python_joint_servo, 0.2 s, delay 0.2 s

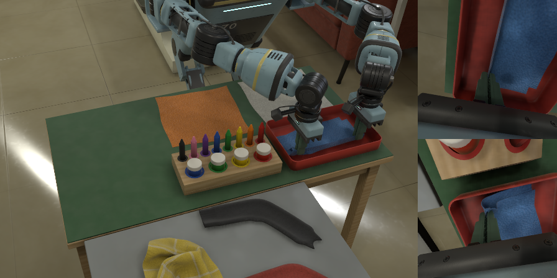R joints 129 -1 -105 43 -77 83 133, 663 -37 790, 0 -1 -100, -100 1 0, 3. L joints 121 19 -85 58 85 -91 -51, 665 157 790, 0 -1 -100, -100 0 0, 2. Torso joints 279. Base. Camera 1516 -652 1731, -69 27 -67, 36 93 1
right.servo_j([2.249, -0.011, -1.829, 0.754, -1.343, 1.448, 2.323])
right.gripper.move(0.003)
left.servo_j([2.110, 0.326, -1.483, 1.016, 1.487, -1.587, -0.886])
left.gripper.move(0.002)
torso.move(0.279)
base.move(0.000, 0.000, 0.000)

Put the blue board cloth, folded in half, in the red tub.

right.servo_j([2.245, -0.024, -1.827, 0.716, -1.342, 1.455, 2.291])
right.gripper.move(0.002)
left.servo_j([2.111, 0.315, -1.482, 0.996, 1.487, -1.588, -0.895])
left.gripper.move(0.000)
